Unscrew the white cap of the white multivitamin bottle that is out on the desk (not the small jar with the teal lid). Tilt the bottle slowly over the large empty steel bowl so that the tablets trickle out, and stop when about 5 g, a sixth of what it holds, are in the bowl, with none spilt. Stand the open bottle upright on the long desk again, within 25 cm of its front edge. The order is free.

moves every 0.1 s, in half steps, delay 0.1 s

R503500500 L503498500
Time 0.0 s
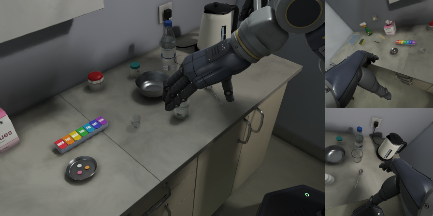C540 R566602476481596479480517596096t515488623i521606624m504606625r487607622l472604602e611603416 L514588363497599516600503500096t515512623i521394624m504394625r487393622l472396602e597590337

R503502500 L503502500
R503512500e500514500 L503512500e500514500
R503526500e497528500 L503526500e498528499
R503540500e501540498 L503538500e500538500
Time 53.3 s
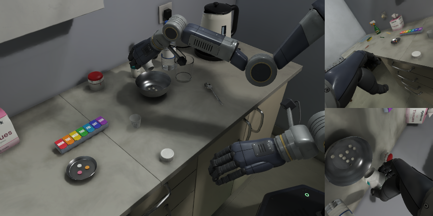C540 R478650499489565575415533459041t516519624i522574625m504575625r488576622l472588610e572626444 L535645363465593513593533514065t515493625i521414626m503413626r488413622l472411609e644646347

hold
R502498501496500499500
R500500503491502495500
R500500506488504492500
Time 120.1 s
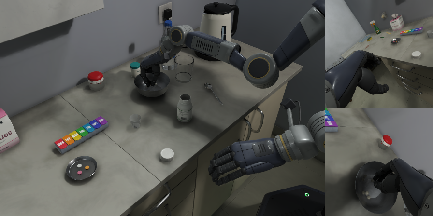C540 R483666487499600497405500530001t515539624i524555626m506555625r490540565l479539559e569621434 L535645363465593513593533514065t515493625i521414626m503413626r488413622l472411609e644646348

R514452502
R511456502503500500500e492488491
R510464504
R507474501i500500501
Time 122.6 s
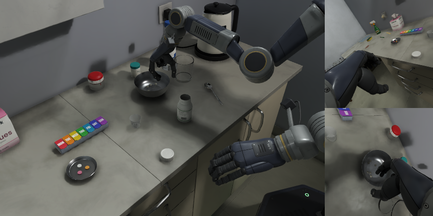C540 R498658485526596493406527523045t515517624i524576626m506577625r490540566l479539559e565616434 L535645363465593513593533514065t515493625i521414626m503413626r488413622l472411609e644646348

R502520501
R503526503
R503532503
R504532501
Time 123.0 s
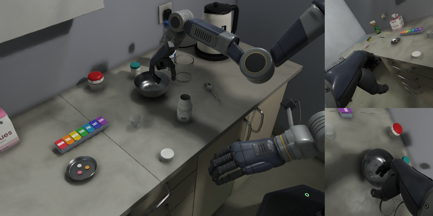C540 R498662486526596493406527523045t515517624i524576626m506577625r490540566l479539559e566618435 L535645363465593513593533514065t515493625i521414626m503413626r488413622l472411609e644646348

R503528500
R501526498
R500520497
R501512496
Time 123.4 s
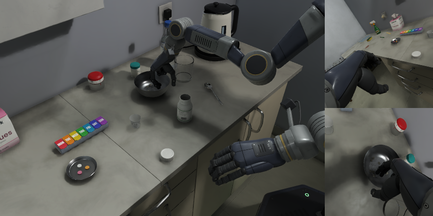C540 R498669486526596493406527523045t515517624i524576626m506577625r490540566l479539559e567620436 L535645363465593513593533514065t515493625i521414626m503413626r488413622l472411609e644646348

R501504493e499496492
R502500489501500498500
R502496489501500496500
R504496493498500493500
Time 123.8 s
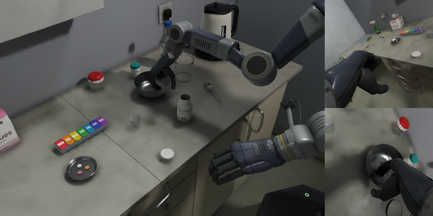C540 R498671485527596493407528523045t515517624i524576626m506577625r490540566l479539559e567620435 L535645363465593513593533514065t515493625i521414626m503413626r488413622l472411609e644646348

R507496495497500492500
R508496497497500492500
R510496498499500492500
R508496499499500492500
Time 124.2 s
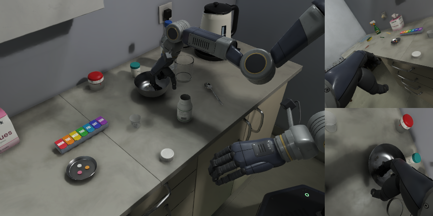C540 R499671483533594492408534522045t515517624i524576626m506577625r490540566l479539559e566618436 L535645363465593513593533514065t515493625i521414626m503413626r488413622l472411609e644646348

R508496497498500490500
R508496497497500492500
R510496498498500493500
R510494498
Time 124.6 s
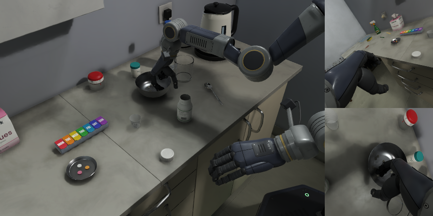C540 R500670483539592490411540522045t515517624i524577626m506577625r490540566l479539559e565617437 L535645363465593513593533514065t515493625i521414626m503413626r488413622l472411609e644646348

R510494498
R511494496500500503500
hold
hold
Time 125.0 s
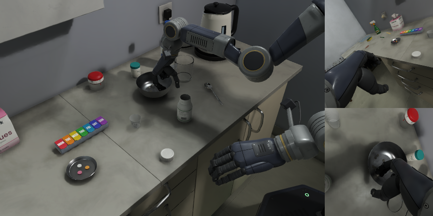C540 R502669483540591490411541522045t515517624i524577626m506577625r490540566l479539559e565617436 L535645363465593513593533514065t515493625i521414626m503413626r488413622l472411609e644646348

hold
hold
hold
Ri500500499
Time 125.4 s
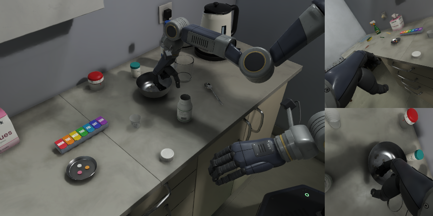C540 R502669483539591490411540522045t515517624i524577626m506577625r490540566l479539559e565617436 L535645363465593513593533514065t515493625i521414626m503413626r488413622l472411609e644646348

hold
hold
Ri500501500
hold
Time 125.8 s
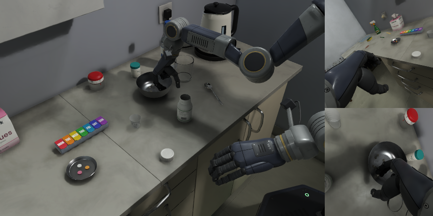C540 R502669483539591490411540522045t515517624i524576625m506577625r490540566l479539559e565617436 L535645363465593513593533514065t515493625i521414626m503413626r488413622l472411609e644646347

hold
hold
hold
hold
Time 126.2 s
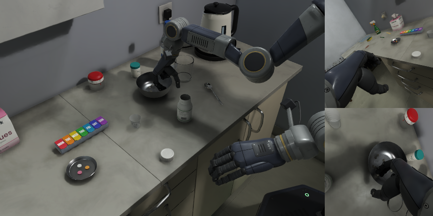C540 R502669483539591490411540522045t515517624i524577625m506577625r490540566l479539559e565617436 L535645363465593513593533514065t515493625i521414626m503413626r488413622l472411609e644646348

hold
R500496497498500493500
R497496497498500485500
R497496500496500480500
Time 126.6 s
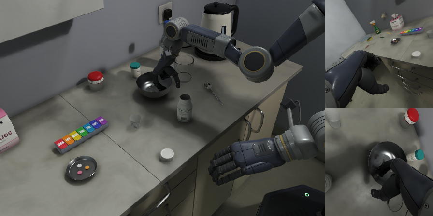C540 R502669482541591490412543521045t515517624i524577625m506577625r490540566l479539559e565617437 L535645363465593513593533514065t515493625i521414626m503413626r488413622l472411609e644646348

R497496500494500479500
R497494500494500479500
R500494500496500478500
R500494500496500480500
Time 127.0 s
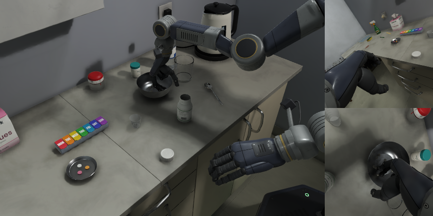C540 R501668482555582486420557519045t515517624i524577625m506577625r490540566l479539559e559610444 L535645363465593513593533514065t515493625i521414626m503413626r488413622l472411609e644646348

R501492498496500486500
R504492498498500490500
R506492500498500493500
R507492498498500496500
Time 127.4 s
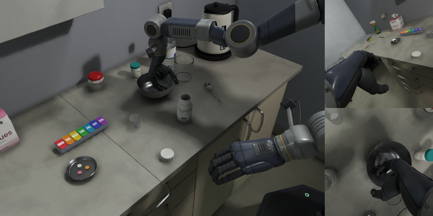C540 R502667482565575484427566518045t515517624i524577625m506577625r490540566l479539559e556604452 L535645363465593513593533514065t515493625i521414626m503413626r488413622l472411609e644646347

R508492497
R508492497
R508494497
hold
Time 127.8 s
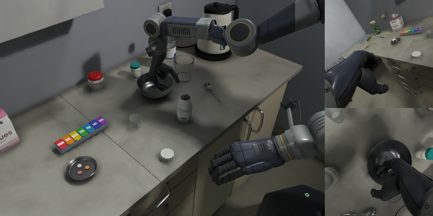C540 R503666482566573484429568517045t515517624i524577625m506577625r490540566l479539559e556603452 L535645363465593513593533514065t515493625i521414626m503413626r488413622l472411609e644646347

R504496498
R504496498
hold
hold
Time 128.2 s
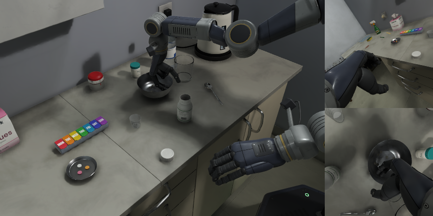C540 R503665482566573484429568517045t515517624i524577625m506577625r490540566l479539559e556604451 L535645363465593513593533514065t515493625i521414626m503413626r488413622l472411609e644646347

hold
R503494500
R503490500502500504500
R503486500502498513500
R505484497501496520500
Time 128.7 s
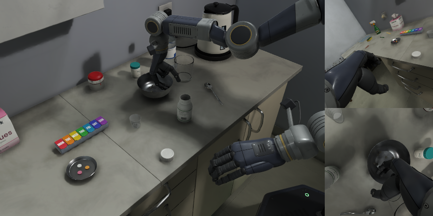C540 R503664482564575484427566517045t515517624i524577625m506577625r490540566l479539559e556604450 L535645363465593513593533514065t515493625i521414626m503413626r488413622l472411609e644646348

R505482497503494527500
R508484497504492532500
R510486498504490535500e528534450
R510488498504492535500
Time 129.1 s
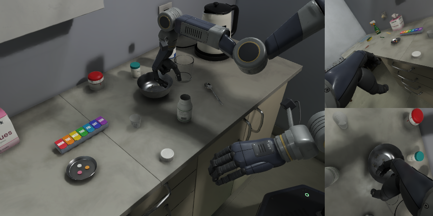C540 R504662482547587489414548514045t515517624i524577625m506577625r490540566l479539559e561612440 L535645363465593513593533514065t515493625i521414626m503413626r488413622l472411609e644646347

R507488498502492534500
R507490498502492534500
R507490498504492535500
R507492498504492535500
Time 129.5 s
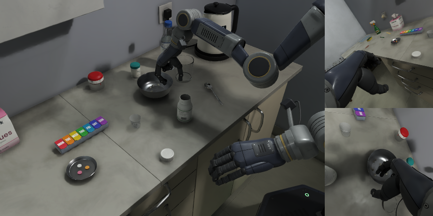C540 R504660482523597494403524510045t515517624i524577625m506577625r490540566l479539559e568619432 L535645363465593513593533514065t515493625i521414626m503413626r488413622l472411609e644646348

R505492497504492535500
R505492497504492535500
R505492497502492534500
R503492497504492532500
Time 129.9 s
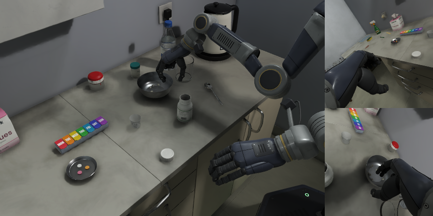C540 R504658482497600498400497504045t515517624i524577625m506577625r490540566l479539559e577626427 L535645363465593513593533514065t515493625i521414626m503413626r488413622l472411609e644646348

R503490497503492530500e529518491
R503490497503494524500
R500494497501496517500
R500496497499498510500
